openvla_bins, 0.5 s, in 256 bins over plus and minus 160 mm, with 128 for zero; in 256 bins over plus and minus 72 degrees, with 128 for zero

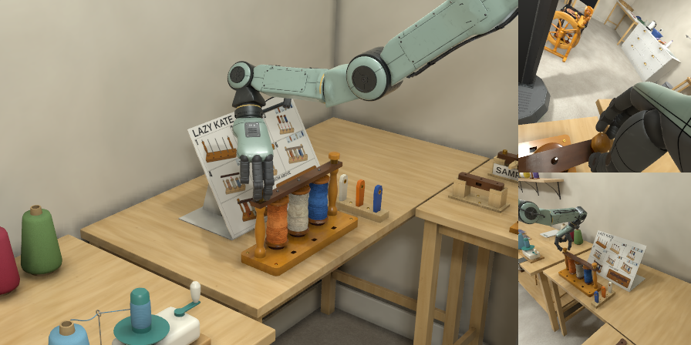R 2 38 1984, 0 92 39, 12 39 -91, 33, tips 20 30 149, 31 82 150, 8 83 150, -13 48 79. Base. Camera 1013, 1 -92 -39

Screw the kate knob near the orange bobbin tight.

128 128 128 128 128 128 60 128 132 128 128 126 129 128 124 128 128 128 128 128 128 128
